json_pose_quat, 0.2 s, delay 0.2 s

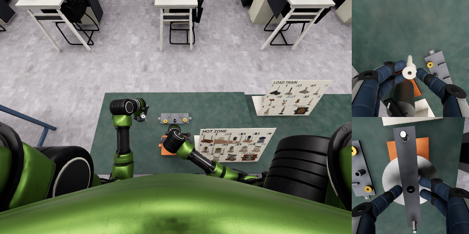R 300 8 176, 0 0 -100, -100 0 0, 28, tips 0 -22 145, 12 23 146, -12 23 146. L 425 194 239, 1 0 -100, 86 -50 0, 15, tips 0 17 145, 12 -15 147, -12 -15 146. Base. Head 0 66. Camera 92 0 968, 41 0 -91, 0 -100 0
{"right": {"position": [0.300, 0.008, 0.176], "rotation": [0.000, -0.706, 0.708, 0.001], "gripper": 0.028, "thumb": [0.000, -0.022, 0.145], "index": [0.012, 0.023, 0.146], "middle": [-0.012, 0.023, 0.146]}, "left": {"position": [0.425, 0.194, 0.239], "rotation": [0.000, -0.867, -0.499, -0.003], "gripper": 0.015, "thumb": [0.000, 0.017, 0.145], "index": [0.012, -0.015, 0.147], "middle": [-0.012, -0.015, 0.146]}, "base": [0.000, 0.000, 0.000], "head": [-0.002, 1.149]}

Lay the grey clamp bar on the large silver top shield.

{"right": {"position": [0.286, -0.003, 0.204], "rotation": [0.000, -0.720, 0.694, 0.001], "thumb": [0.000, -0.023, 0.145], "middle": [-0.012, 0.022, 0.146]}, "left": {"position": [0.366, 0.104, 0.269], "rotation": [-0.002, -0.938, -0.347, -0.002], "gripper": 0.000, "thumb": [0.000, 0.009, 0.142], "index": [0.012, -0.007, 0.144], "middle": [-0.012, -0.009, 0.144]}}
